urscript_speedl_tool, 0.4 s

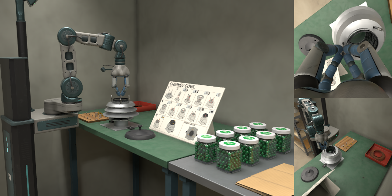R -152 230 1725, 0 100 0, 62 0 78, 9, tips 0 -14 157, 14 0 157, 0 14 157, -14 0 157. Base. Camera 437, 0 15 99, 100 1 0

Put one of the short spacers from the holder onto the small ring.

speedl(in_tool([0.000, 0.000, 0.010, 0.00, 0.00, 0.00]), a=5)
rq_move(255)
set_thumb([0.000, 0.000, 0.000])
set_index([0.000, 0.000, 0.000])
set_middle([0.000, 0.000, 0.000])
set_ring([0.000, 0.000, 0.000])
set_base([0.000, 0.000, 0.000])
